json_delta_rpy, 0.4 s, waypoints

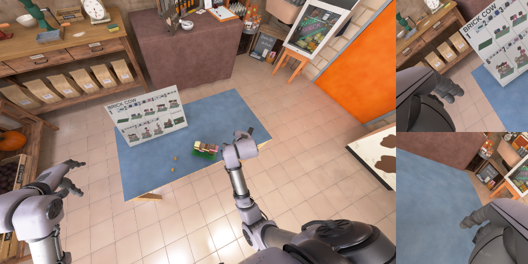R 401 -319 176, 0 0 -100, 77 -64 0, 71, tips 15 -12 123, 26 105 125, 5 43 74, -11 40 66, -27 38 59. L 471 365 308, 0 0 -100, -100 0 0, 96, tips 15 12 123, 26 -105 124, 5 -106 125, -16 -106 122, -40 -102 103. Base. Head -23 62. Camera 219 -25 842, 43 -18 -88, -39 -92 0

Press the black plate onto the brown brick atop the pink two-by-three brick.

{"right": {"position": {"x": 3.9, "y": -10.8, "z": -6.5}, "rotation": {"roll": 0.0, "pitch": 0.0, "yaw": 2.0}, "grip": 0.69, "thumb": {"thumb_x": 0.0, "thumb_y": 4.5, "thumb_z": 1.0}, "index": {"index_x": -0.5, "index_y": -5.0, "index_z": 1.0}, "middle": {"middle_x": 0.0, "middle_y": 0.0, "middle_z": -0.1}, "ring": {"ring_x": -0.2, "ring_y": -0.1, "ring_z": -0.4}, "little": {"little_x": -0.4, "little_y": 0.6, "little_z": 0.2}}, "left": {"position": {"x": -0.2, "y": -0.2, "z": -0.1}}, "base": {"forward": -0.1, "left": -0.3, "turn_left": 0.0}, "head": {"pan": 0.2, "tilt": 0.0}}
